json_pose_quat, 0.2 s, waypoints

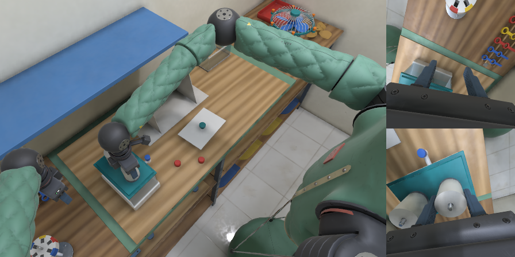R 684 245 207, 0 0 -100, -97 25 0, 53. L 779 447 251, 0 0 -100, 99 11 0, 57. Base. Camera 278 432 1021, 33 -46 -82, -82 -57 0
{"right": {"position": [0.684, 0.245, 0.207], "rotation": [0.001, 0.613, -0.790, 0.000], "gripper": 0.053}, "left": {"position": [0.779, 0.447, 0.251], "rotation": [0.001, 0.667, 0.745, 0.001], "gripper": 0.057}, "base": [0.000, 0.000, 0.000]}

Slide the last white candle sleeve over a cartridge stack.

{"right": {"position": [0.683, 0.245, 0.203], "rotation": [-0.002, 0.613, -0.790, 0.001], "gripper": 0.043}, "left": {"rotation": [0.002, 0.670, 0.742, 0.000]}}
